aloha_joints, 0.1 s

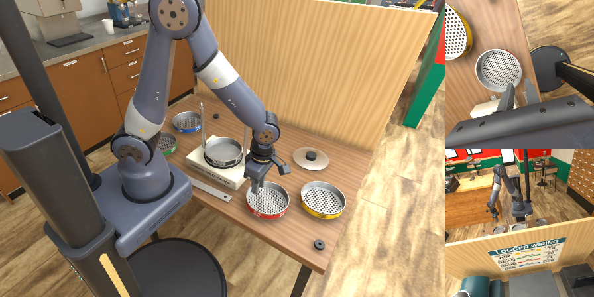R joints 56 29 110 0 41 -148, 252 -288 145, -1 1 -100, -100 -3 1, 24. Torso joints 556. Base. Camera -257 -542 758, 61 47 -63, 60 -80 -1
[0.983, 0.514, 1.920, 0.001, 0.719, -2.586, 0.22, 0.556, 0.000, 0.000, 0.000]

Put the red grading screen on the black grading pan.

[1.005, 0.667, 1.918, -0.006, 0.560, -2.604, 0.22, 0.556, 0.000, 0.000, 0.000]
